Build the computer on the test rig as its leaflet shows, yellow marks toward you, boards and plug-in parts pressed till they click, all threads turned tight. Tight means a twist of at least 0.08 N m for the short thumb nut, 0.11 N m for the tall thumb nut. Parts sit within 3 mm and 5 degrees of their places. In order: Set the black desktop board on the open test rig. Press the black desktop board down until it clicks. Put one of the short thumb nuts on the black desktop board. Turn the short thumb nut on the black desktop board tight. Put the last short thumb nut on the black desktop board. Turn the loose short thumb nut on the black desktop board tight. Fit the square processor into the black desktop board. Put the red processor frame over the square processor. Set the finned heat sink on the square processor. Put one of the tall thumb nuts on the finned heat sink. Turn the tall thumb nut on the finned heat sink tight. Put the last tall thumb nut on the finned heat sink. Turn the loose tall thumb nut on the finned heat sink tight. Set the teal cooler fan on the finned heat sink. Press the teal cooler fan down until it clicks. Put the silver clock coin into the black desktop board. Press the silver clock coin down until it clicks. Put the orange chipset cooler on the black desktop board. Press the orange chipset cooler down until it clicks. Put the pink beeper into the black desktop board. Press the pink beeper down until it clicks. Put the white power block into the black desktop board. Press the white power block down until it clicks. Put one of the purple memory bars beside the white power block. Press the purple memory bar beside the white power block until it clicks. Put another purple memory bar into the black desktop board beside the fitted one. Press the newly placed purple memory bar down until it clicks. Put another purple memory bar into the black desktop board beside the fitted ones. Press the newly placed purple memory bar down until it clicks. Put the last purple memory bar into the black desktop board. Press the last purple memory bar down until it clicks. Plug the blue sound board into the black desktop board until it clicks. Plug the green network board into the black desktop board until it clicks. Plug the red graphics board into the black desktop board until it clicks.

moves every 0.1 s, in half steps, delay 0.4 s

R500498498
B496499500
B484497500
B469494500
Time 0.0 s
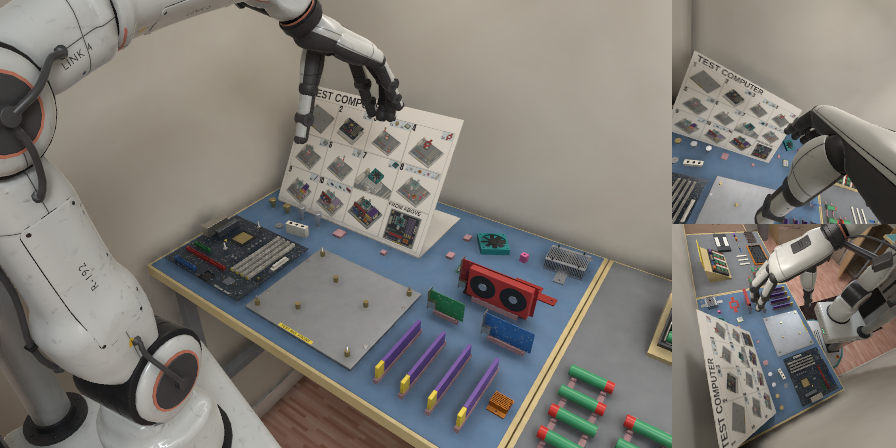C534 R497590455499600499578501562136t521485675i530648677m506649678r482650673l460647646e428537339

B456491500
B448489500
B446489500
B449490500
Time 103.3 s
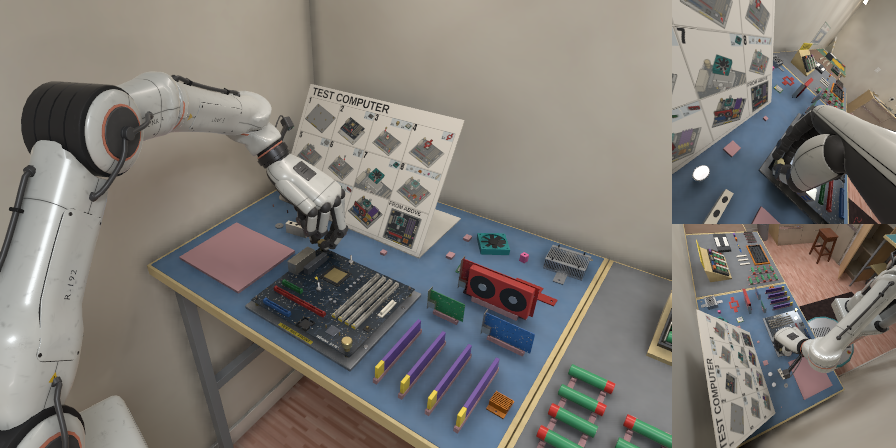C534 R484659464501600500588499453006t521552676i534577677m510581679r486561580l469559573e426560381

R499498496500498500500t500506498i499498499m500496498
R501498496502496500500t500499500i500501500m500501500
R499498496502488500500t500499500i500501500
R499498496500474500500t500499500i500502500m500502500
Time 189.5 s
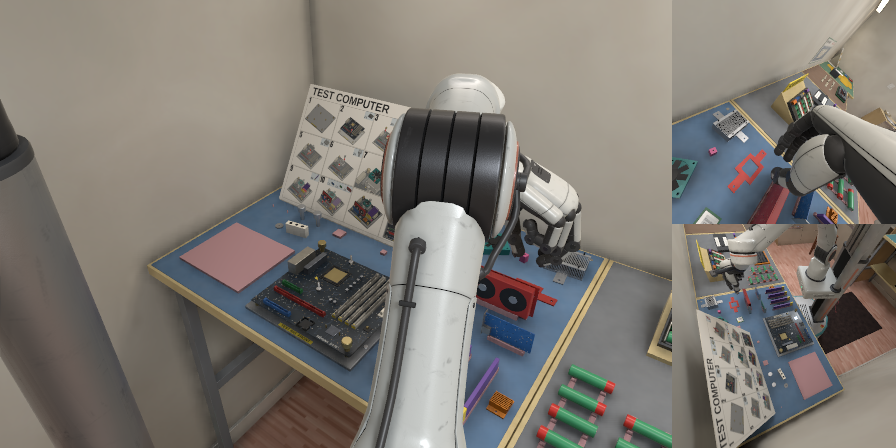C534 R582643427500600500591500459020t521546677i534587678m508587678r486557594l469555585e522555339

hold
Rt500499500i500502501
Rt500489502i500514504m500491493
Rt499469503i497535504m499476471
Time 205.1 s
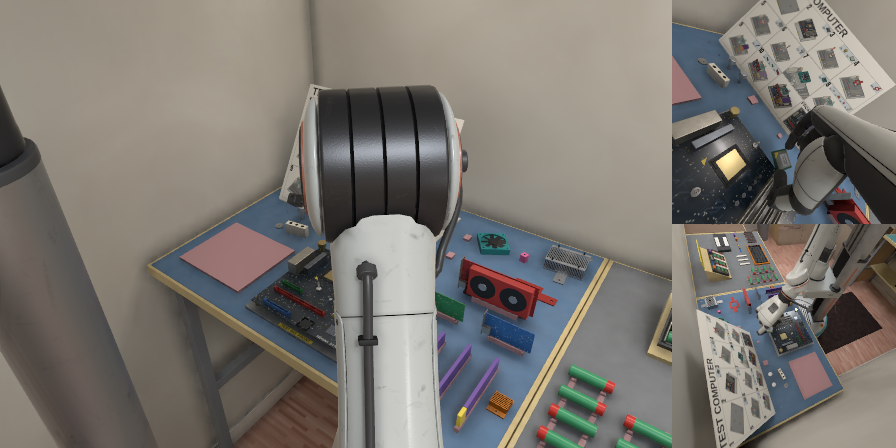C534 R509660445510599498521500598026t524534655i523600656m509564589r486560580l469560572e505544323

R484526497499490504500t500504500i500497500r499501499
R497516497t499494503i499502503m500498516r500497514l501496513
R500506498t500498503i500499503
Rt500502502i500498502
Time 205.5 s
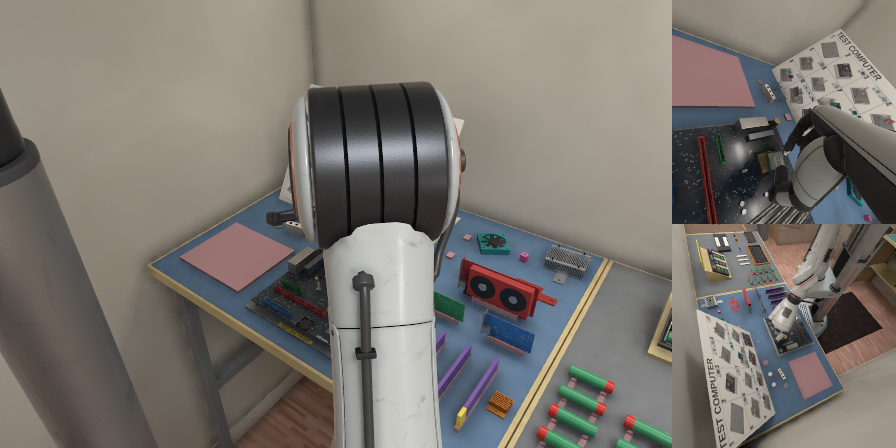C534 R495661443510599501493500600014t524543652i525592654m509564589r486560580l469560572e504543321

R500498498500500500500t500506500i500496500
Rt500506500i500495500
Ri500495500
Ri500495500
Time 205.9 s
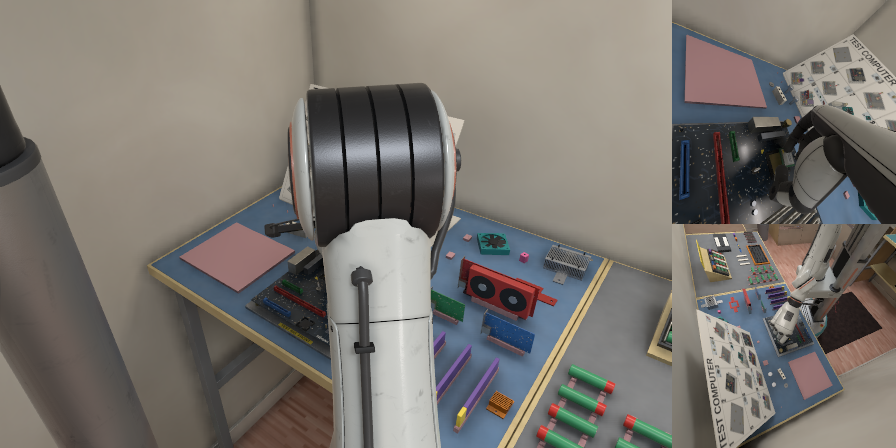C534 R493665442509600501488500599014t524541654i524592656m509561602r486557591l470556582e504544323

Rt500502500i501495500
Rt500503500i501495500
Rt500503500i501495500
Rt500504500i500495500
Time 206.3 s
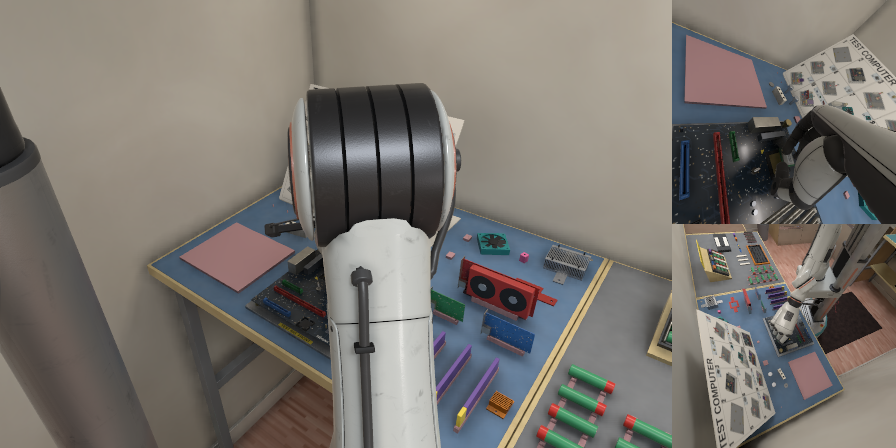C534 R493665442509600501488500599003t524548655i525585657m509561605r486557594l470556585e504544323

Rt500504500i500495500
Rt500504500i500495500
Rt500504500
Rt500505500
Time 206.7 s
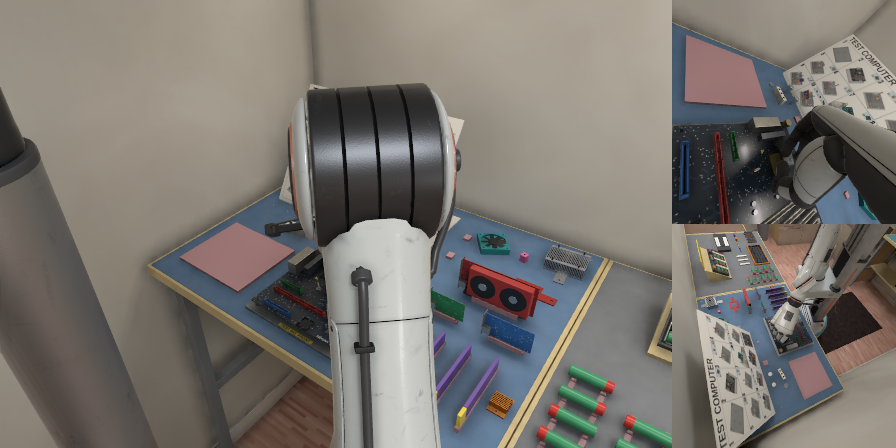C534 R493665442509600501488500599000t524552655i526579657m509561605r486557594l470556585e504544323

Rt501502498i501497498l501500499
Rt501504497i501495497m500500496r500500496l501500496
Rt500502498i500496498m500499495
R502490498t500501499i500499499m500500497
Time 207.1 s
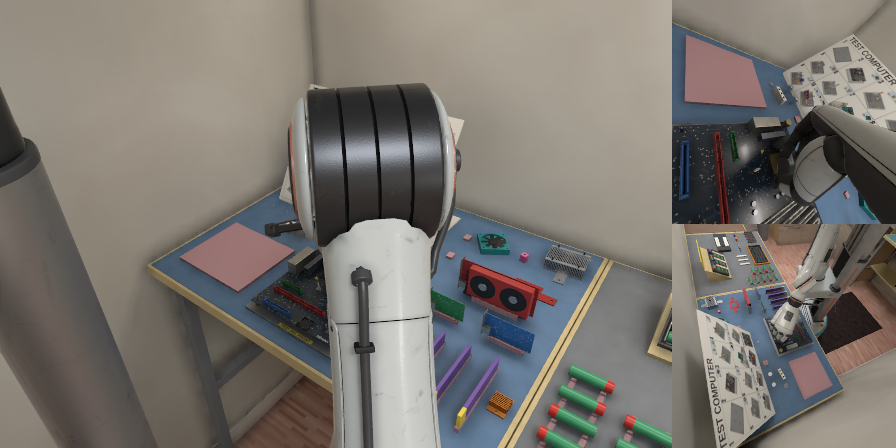C534 R493665442509600501488500599000t524557656i526575658m509561605r486557594l470556585e504544323

R504472501500504502500t499492500i499509500m499500501r500500501l500500501
R513462505501510506500t499481502i497521500m499500503r500500503l500500503
R530468515500516510500t499477502i497525500m500500503
R538486521499516512500t500483502m500501503r500500502l500500502
R533504519500514510500
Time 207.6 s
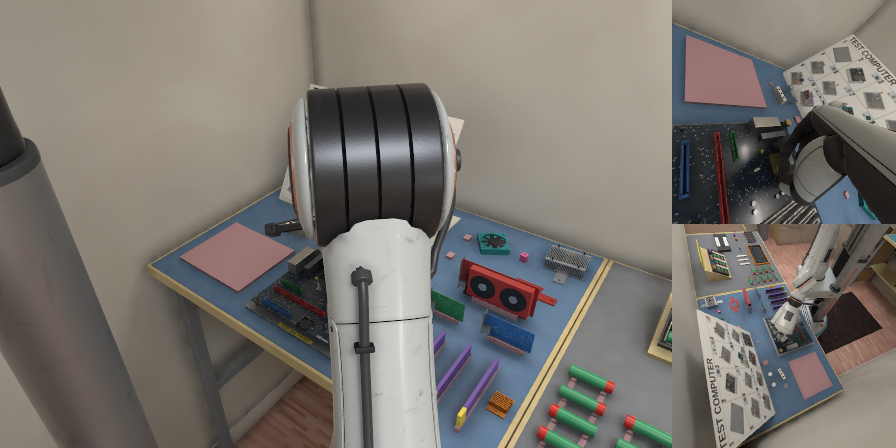C534 R493664442509600500489501599000t524556654i527574656m509561601r486557590l470556581e504544322

R520512511t500498498r500500501
R508508502500504502500
hold
hold
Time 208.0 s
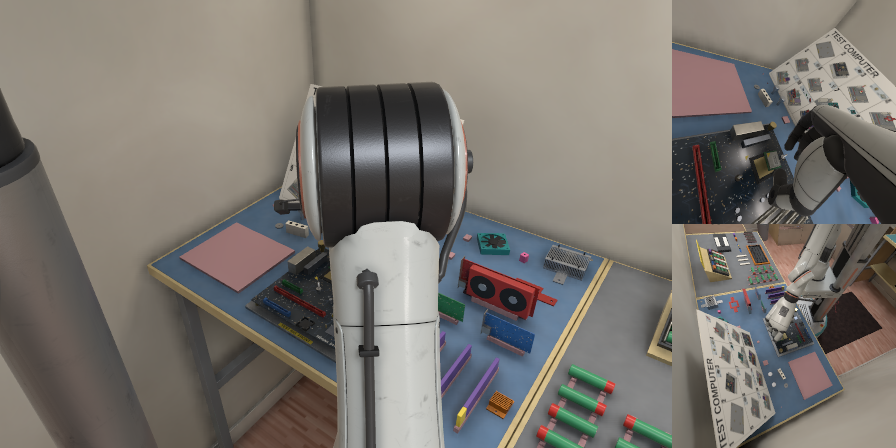C534 R499659446501600500499500600027t523533657i523600656m509562605r486557593l470556584e506544323

hold
hold
hold
hold
